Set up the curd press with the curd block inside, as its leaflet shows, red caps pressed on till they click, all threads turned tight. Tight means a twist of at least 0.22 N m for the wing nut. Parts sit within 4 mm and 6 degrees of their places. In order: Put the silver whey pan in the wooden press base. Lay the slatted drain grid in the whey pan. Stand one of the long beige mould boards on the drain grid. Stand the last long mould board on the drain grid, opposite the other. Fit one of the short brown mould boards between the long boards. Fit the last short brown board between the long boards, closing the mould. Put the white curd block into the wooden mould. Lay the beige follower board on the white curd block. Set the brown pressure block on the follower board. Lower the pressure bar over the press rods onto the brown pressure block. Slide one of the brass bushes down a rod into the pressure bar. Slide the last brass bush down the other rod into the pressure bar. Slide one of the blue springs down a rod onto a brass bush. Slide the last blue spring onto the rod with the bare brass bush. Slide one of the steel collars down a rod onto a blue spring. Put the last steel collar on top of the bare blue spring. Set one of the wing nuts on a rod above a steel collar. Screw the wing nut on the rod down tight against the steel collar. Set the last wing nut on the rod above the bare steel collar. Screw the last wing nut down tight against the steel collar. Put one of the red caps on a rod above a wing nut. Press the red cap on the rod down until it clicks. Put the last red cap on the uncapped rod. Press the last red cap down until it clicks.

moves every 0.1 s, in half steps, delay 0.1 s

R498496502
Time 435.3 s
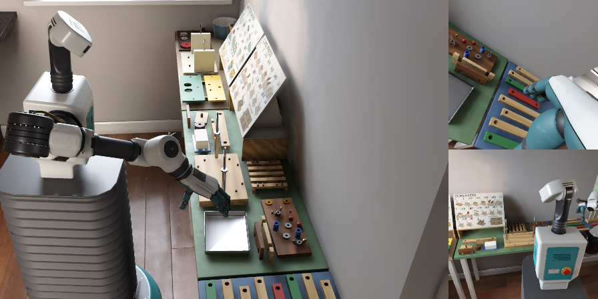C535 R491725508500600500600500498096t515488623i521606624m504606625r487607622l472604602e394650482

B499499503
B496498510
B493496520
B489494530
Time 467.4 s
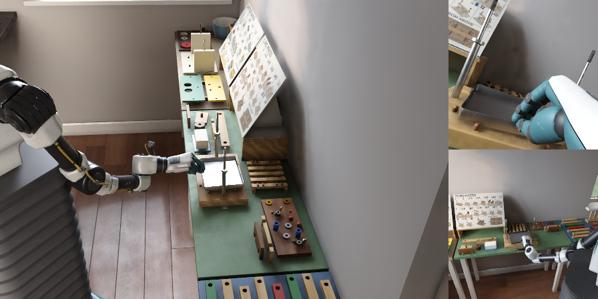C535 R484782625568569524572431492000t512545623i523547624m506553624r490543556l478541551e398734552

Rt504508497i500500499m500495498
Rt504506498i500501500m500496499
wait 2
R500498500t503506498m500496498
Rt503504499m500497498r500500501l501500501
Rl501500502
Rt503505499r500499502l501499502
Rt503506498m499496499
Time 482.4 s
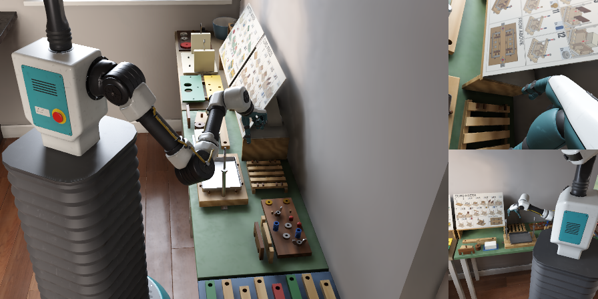C535 R536750637524596489539501592096t515491624i524604625m506603625r490540566l479539560e483723551

R565578451499460488500
R561584454499460488500
R551588460499462486500
R538584469499466488500
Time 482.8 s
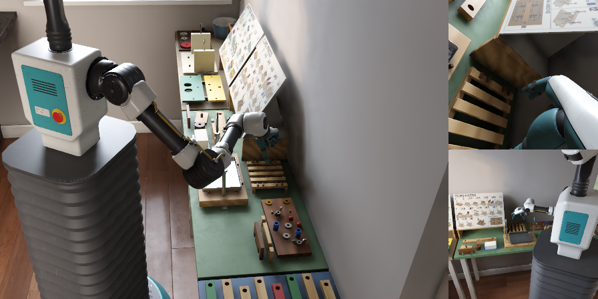C535 R550766628534594496512500599096t515490624i524604625m506604625r490540566l479539560e489715539

R521568482501474492500
R509548491502482494500
R502524498500490496500
hold
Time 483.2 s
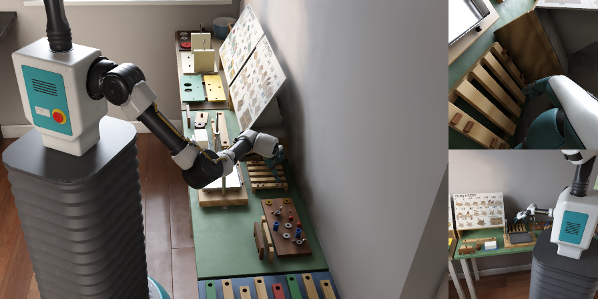C535 R556781624540592503493500600096t515490624i524604625m506604625r490540566l479539560e487717541

hold
hold
R498510500
R498524500
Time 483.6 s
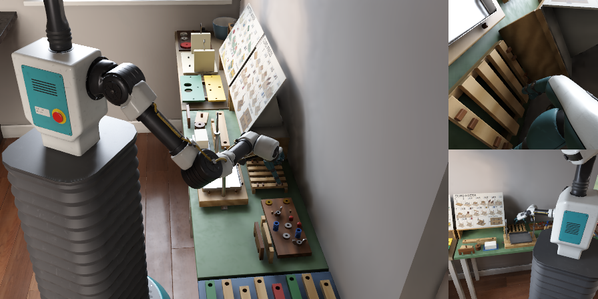C535 R556781623540591503492500600096t515490624i524604625m506604625r490540566l479539560e487717542

R498532500
R498528500
R498524502
R496520502
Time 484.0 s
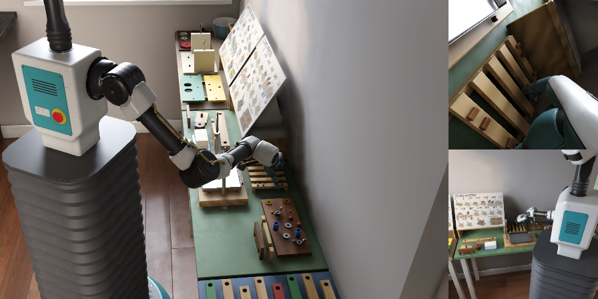C535 R556788623540591503492500600096t515490624i524604625m506604625r490540566l479539560e485720545

R496512500
Ri500499500
hold
Rm501502500
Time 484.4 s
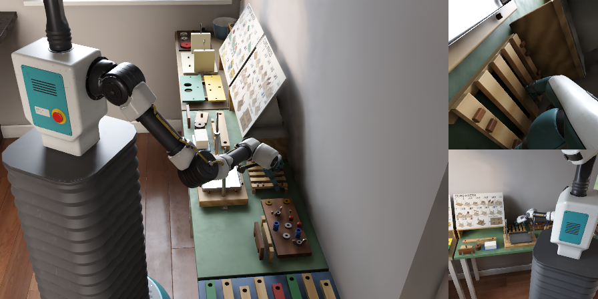C535 R556790624541591504492500600096t515490624i524604625m506602625r490540566l479539560e484721547

Rt500507501i500498501m500496500
hold
Rm500501500
Rt500499500m501500500
Rt500506501i500496501m500497500r500500499l500500499
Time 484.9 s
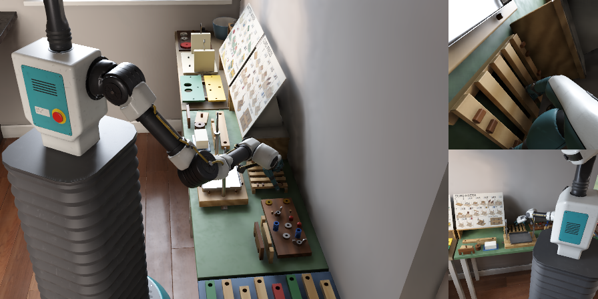C535 R556790624540591504492500600093t515495624i523604625m506601625r490540566l479539560e484721547

Rt500509501i500495501m500495500r500500497l500500497
Rt500507501m500496500
Rt500507501m500496500r500500497
Rt500508502i500496502m500495501r500500497l500500498
Rt500509502i500495502m500494501l500500498
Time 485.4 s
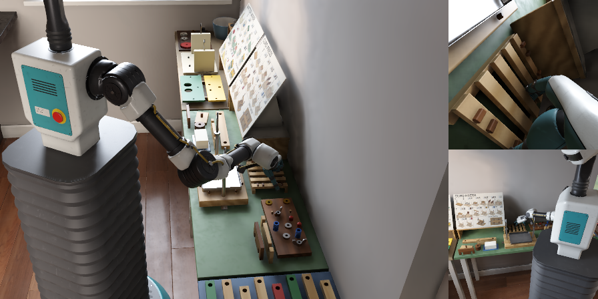C535 R556790624540591503492500600090t515497625i523603625m506601625r490540562l479539556e484721547

Rt500512501i500493502m500492500r500501497l500500498
hold
Rt500515501i500491502m500492500r500501498l500501498
hold
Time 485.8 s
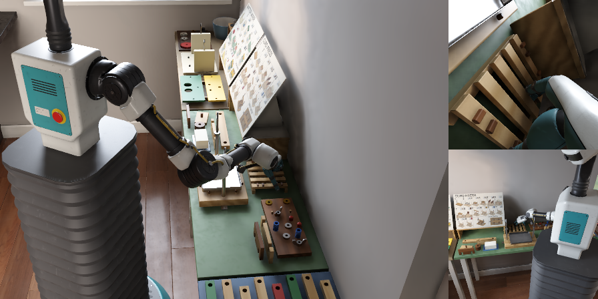C535 R556790624540591504492500600089t515497625i523601625m506600625r490541559l478540553e484721547

Rt500517502i500492502m500491501r500501498l501501498
R500498500
R510498497500496500500m500491500r499501498l500501498
R520498495500494500500
R526498494498492498500
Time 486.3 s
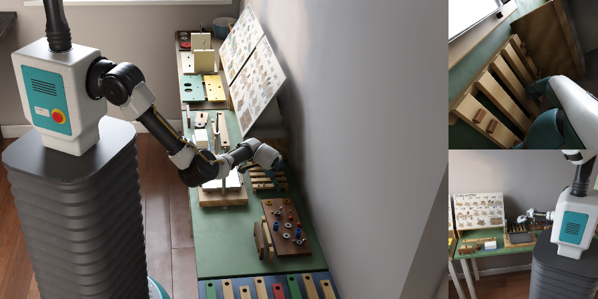C535 R558790623540591505490499599089t515497625i523602625m506600625r490542557l478541551e486720548

R526498494498492498500r500501499
R524498494500494500500
R522498494500494500500
R512498497
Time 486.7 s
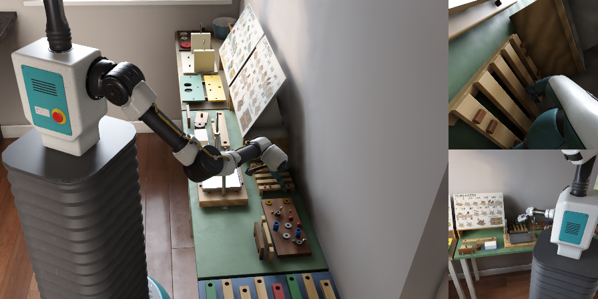C535 R562790622540591506485499599089t515497625i523602625m506600625r490543556l478542551e488718550

Rt500512501i500494501m500493500
R498498498t500504500i500498500m500498500
Rt500499500i500501500m500501500
Rt500497500i500503500m500503500
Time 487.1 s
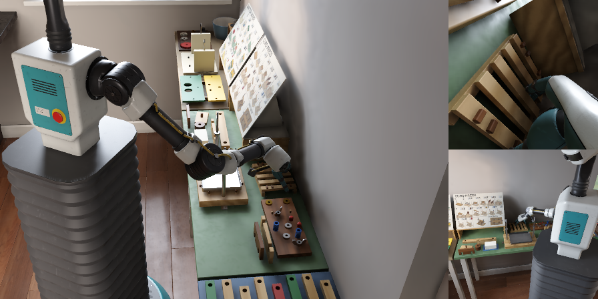C535 R564790622540591507484500599090t515497624i523602625m506600625r490543556l478542551e489718551

hold
hold
hold
R498482500i500501500
R494466498i500502499m500503500
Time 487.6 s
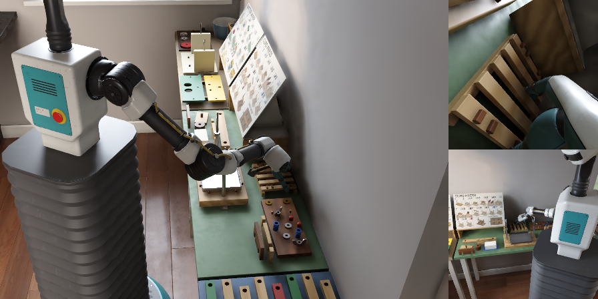C535 R564790622540591507484500599094t515494625i523604625m506601625r490543556l478542551e489718551

R476462498
R456470495m500501500
R448482496t500498499i501500500r500499502l500499501
R454488497t500497499i501498501r500497503l501497503
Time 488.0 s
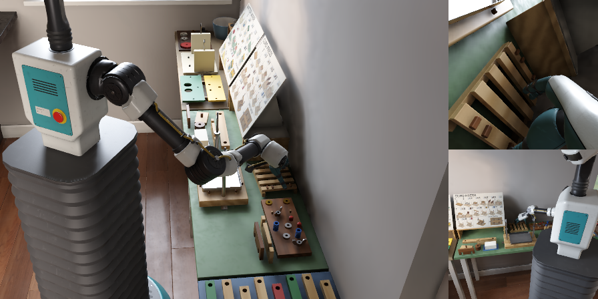C535 R559785621540591506484500599096t515494625i523606624m506604625r490543556l478542551e489716541

R470494498r500498506l500498505
Rr500499504l500499503
Rr500500503l500500502
Rt500499500r500500502l501500502
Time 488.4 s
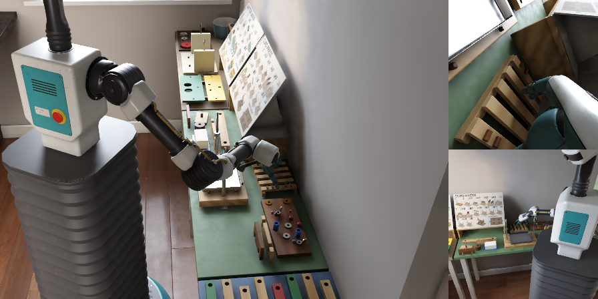C535 R554784620540591506484500599096t515491624i524604625m506604625r490540561l478539555e488715538

Rr500500502
R498502500r500500502
R500510498500498500500r500500502l500500502
R500518498500496500500r500500502
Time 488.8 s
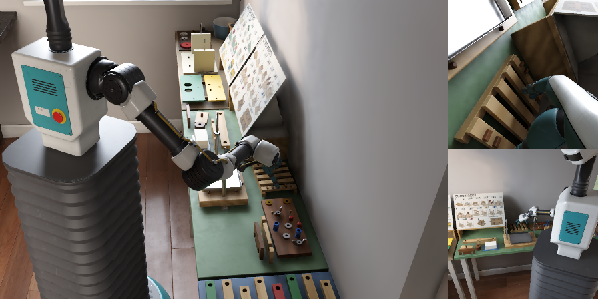C535 R554784620540591507484500599096t514490624i524604625m506604625r490540563l479539557e488716538

R500522500r500500502l500500502
R498520500
R498518500
R498512500
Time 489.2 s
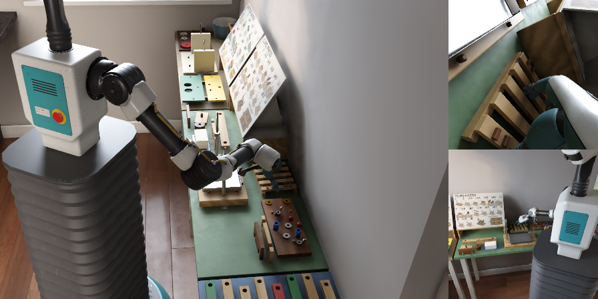C535 R554789620540591507482500598096t515490624i524603625m506604625r490540566l479539559e487717541

Rm501501500
hold
hold
Rt500507501m501496500
hold
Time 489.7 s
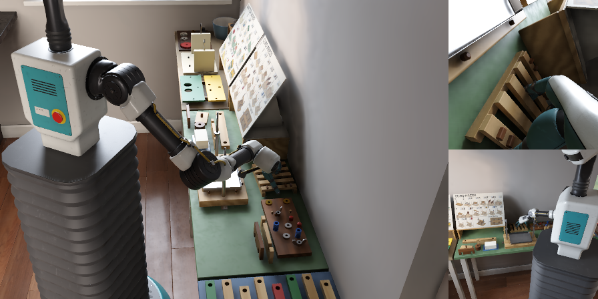C535 R554790620540591508483499598096t515490624i523604625m506602625r490540566l479539559e486718542

Rm500495500
Rt501500500m500499500
Rt500506501i500496501m500497500r500500499l500500499
Rt500513502i500493502m500494500r500500497l501500497
Rt500517502i500491502m500492500
Rm500492501r500500497
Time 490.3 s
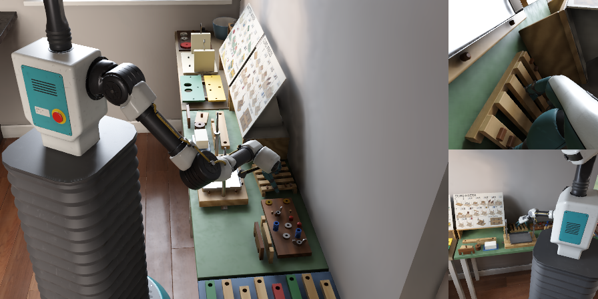C535 R554790620540591508482499598090t515497625i523602625m506600625r490540564l479539557e486718542

Rt500516501m500491500r500500497l501501498
Rl501501498
Rr500500497l500500498
Rr500500497l500500498
hold
Rm500491501r500501497l500501498
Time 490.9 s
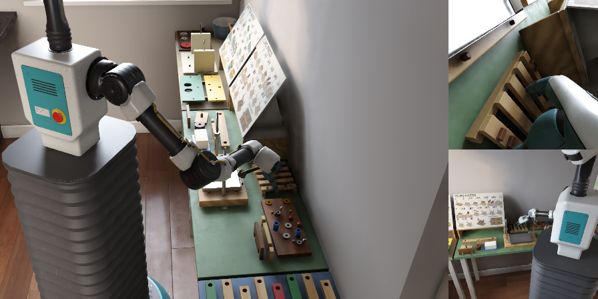C535 R554790620540591508482499598088t515497625i523601625m506600625r490540560l479540554e486718542

hold
hold
R498490498r499501499l500501499
R498476500
R496454504
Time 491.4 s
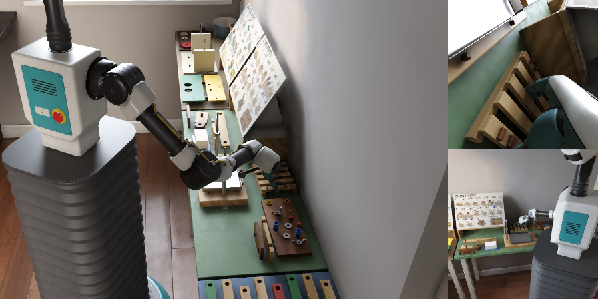C535 R554789620540591507483500598088t515497625i523601625m507600626r490541557l478541552e487717541

R493436511500498500500r500502499
R491420513
R489414513
R489410515502502500500
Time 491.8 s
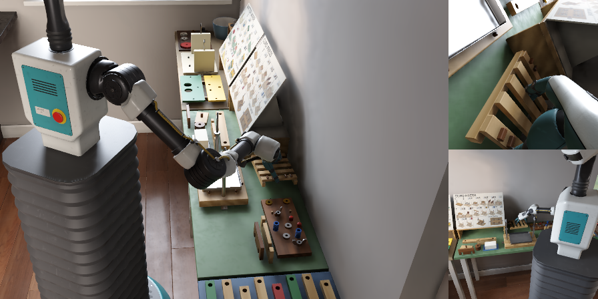C535 R553777621540591508482500598088t515497625i523601625m507600626r490543556l478541551e490713536

R489412513502506500500
R487414511500514500500
R483420509500522500500
R476434508500526500500
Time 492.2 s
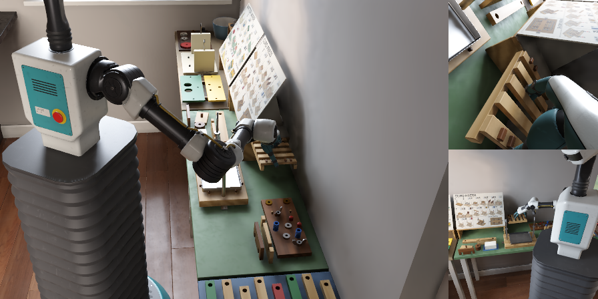C535 R551761624540591505488500599088t515497625i523601625m507600626r490543556l478541551e496701530

R472452504500528500500
R468468500500530500500
R464480499500530500500
R456490497500530500500
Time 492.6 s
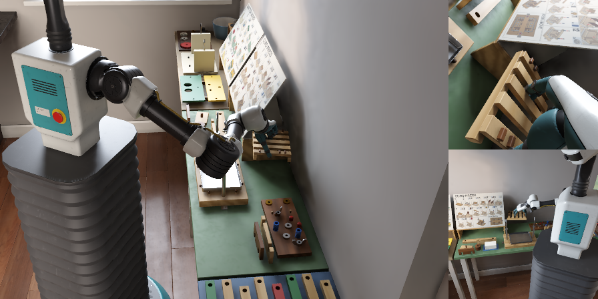C535 R546752624541591497508500600088t515497625i523601625m507600626r490543556l478541551e498695527

R450498496500530500500
R439506494500530500500
R433512493500530500500
R425518493500526500500
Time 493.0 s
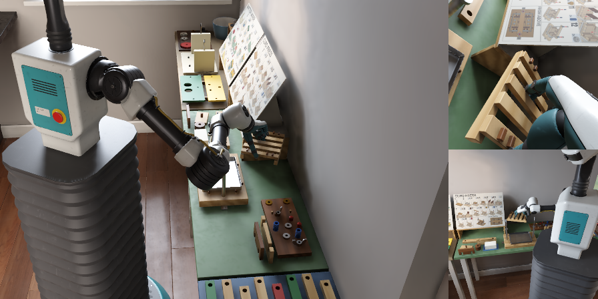C535 R534753622539591488531500595088t515497625i523601625m507600626r490543556l478541551e488710527

R419522492500522498500
R417526492500514498500
R419528492
R421530491500494500500
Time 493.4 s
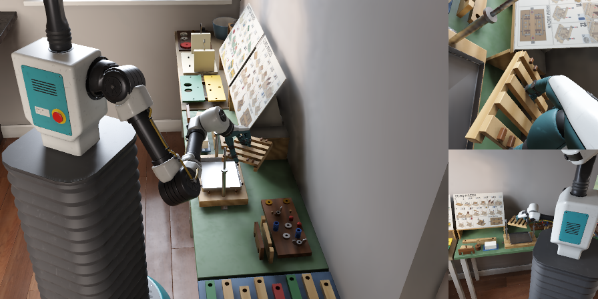C535 R520758620538591484541499591088t515497625i523601625m507600626r490543556l478541551e472725530

R425532491500484500500
R439530490500476500500
R453528493500472500500
R468524496500470500500
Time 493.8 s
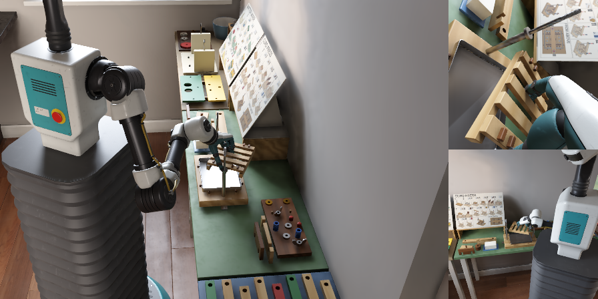C535 R507764618539591489530499595088t515497625i523601625m507600626r490543556l478541551e455731528

R476524498500470500500
R484522499500470500500
R486524501500470500500
R488524501500470500500
